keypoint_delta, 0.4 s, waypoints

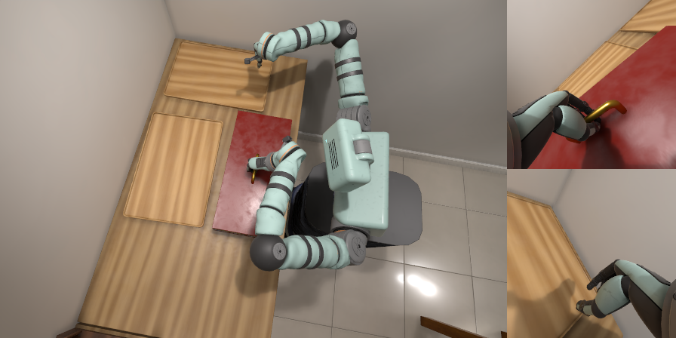R 45 852 736, 0 100 0, -19 0 98, 14, tips 13 21 105, 12 58 106, 5 37 62. L 38 896 299, 0 100 5, 100 0 0, 0, tips 12 -38 102, 19 -46 105, 3 -40 102. Base. Camera 978, 3 95 31, 100 -3 0

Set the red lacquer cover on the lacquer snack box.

R500500500499500504500500496t500500500i500500500m500500500 L500500500534500500465500500t500523502i499482501m500477503 B500500500
